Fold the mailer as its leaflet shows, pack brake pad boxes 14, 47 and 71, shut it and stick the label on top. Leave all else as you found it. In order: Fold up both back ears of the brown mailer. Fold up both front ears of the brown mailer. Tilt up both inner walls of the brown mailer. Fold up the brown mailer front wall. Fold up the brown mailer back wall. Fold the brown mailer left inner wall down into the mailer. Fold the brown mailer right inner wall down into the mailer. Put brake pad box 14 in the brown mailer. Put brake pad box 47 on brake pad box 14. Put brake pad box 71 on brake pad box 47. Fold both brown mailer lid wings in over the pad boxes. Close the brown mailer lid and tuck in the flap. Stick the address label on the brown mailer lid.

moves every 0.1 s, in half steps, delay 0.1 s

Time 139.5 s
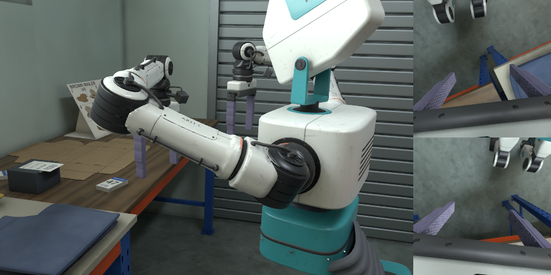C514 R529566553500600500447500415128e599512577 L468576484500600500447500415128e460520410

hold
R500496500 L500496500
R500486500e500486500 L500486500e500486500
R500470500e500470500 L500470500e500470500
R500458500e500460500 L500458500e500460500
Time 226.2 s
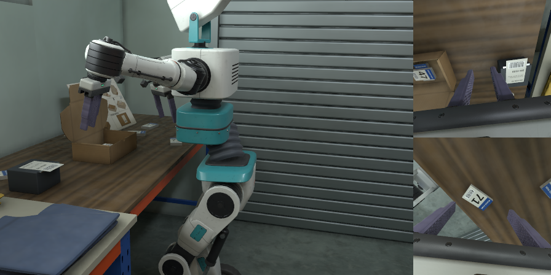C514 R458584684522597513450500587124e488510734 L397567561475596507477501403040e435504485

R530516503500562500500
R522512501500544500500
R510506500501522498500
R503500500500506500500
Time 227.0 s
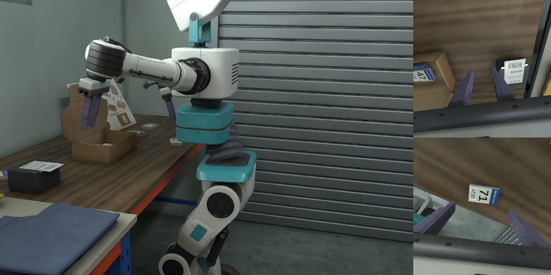C514 R464587685526597502491500600124e498513737 L397567561475597506478500403040e436504485

R504562505
R505580506 L500500500
R508586506
R508572503
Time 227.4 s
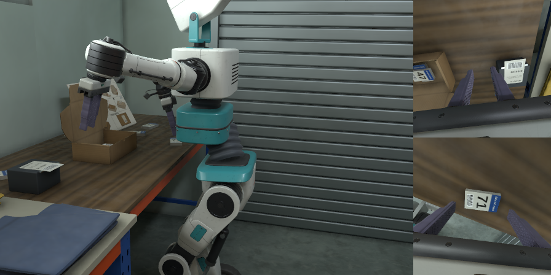C514 R465602686526596503491500600124e497517737 L397567561475597506478500403040e436504485

R506550502500500503468e493508500
R503528500
R500510500
hold
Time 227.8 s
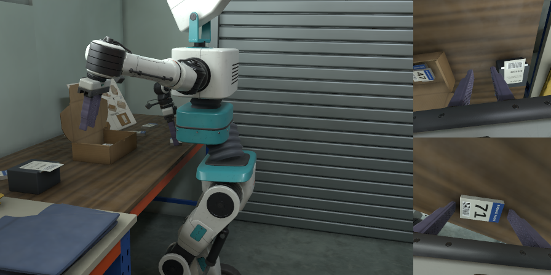C514 R466611686526597503491500600124e496520737 L397567561475597506478500403040e436504485

R500500500
R500500500
hold
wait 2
R500462500
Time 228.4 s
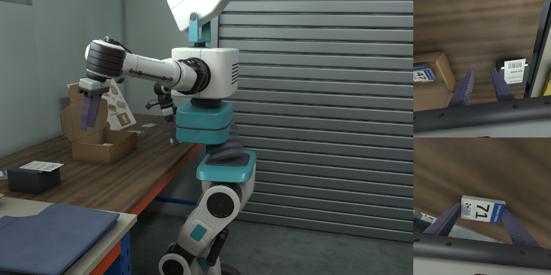C514 R466612686525597503491500600094e496520737 L397567561475597506478500403040e436504485

R495426496500496500500
R476418482500472500500
R453428466501446498500
R435448456501432498500
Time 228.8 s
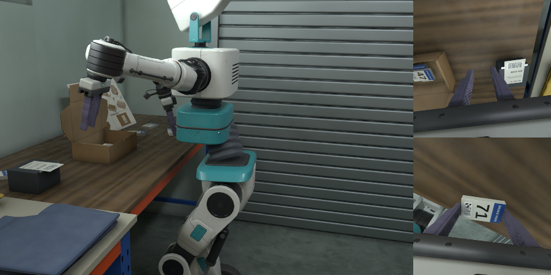C514 R464599685525597505482500598094e495516737 L398567561475597506478500403040e436504485

R429468451501424498500e388468452
R428478450500420500500e398472445
R426482449498420499500e412480443
R426486449498420499500e425482443
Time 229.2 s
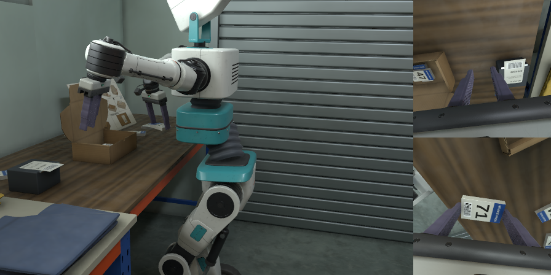C514 R447590673517596520426500567094e471510726 L397567561475597506478500403040e436504485

R427486447499420502500
R427486447499422502500
R426488449499422502500
R428490450499420502500
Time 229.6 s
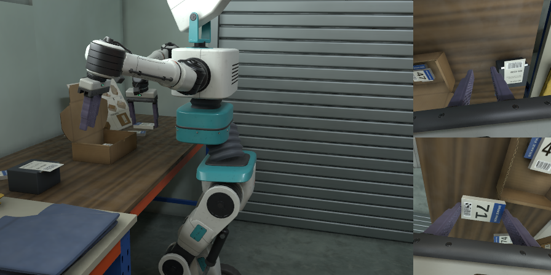C514 R430587661503597526401500512094e456506714 L397567561475597506478500403040e436504485

R428488450500420500500
R426488449500420500500
R426488449499420502500e480492467
R428490450499418502500e485492474
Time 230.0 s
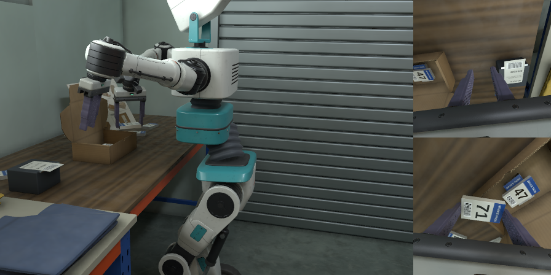C514 R414585650488597523412501452094e448506704 L397567561475597506478500403040e436504485

R428490450500418500500
R428492450500420500500
R432498451499424502500
R451514465499446502500
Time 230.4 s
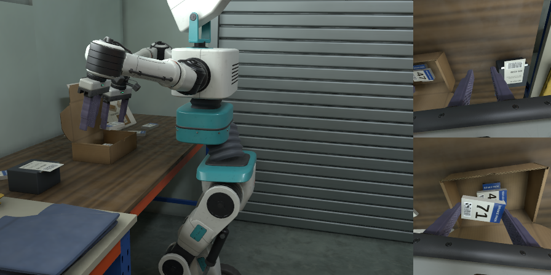C514 R398583638477597512456500410094e445505698 L397567561475597506478500403040e436504485

R473530482499470502500
R489524494
R500508500500498500500
hold
